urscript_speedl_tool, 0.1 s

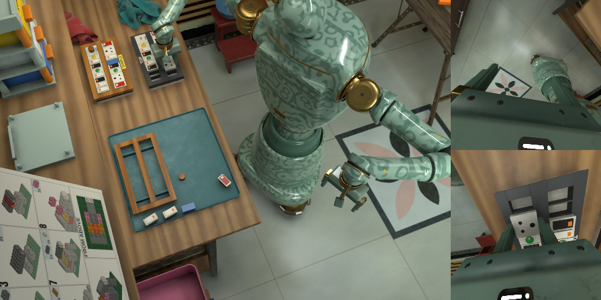R -229 1398 1140, 1 100 1, -93 1 -37, 48. L 373 1227 475, 0 100 0, -72 0 70, 110. Base. Camera 2214, 1 89 46, 100 -1 0

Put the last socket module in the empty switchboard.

speedl(in_tool([0.003, -0.009, 0.052, 0.00, 0.00, 0.00]), a=5) # right
rq_move(170) # right
speedl(in_tool([0.000, 0.000, 0.000, 0.00, 0.00, 0.00]), a=5) # left
rq_move(0) # left
set_base([0.000, 0.000, 0.00])
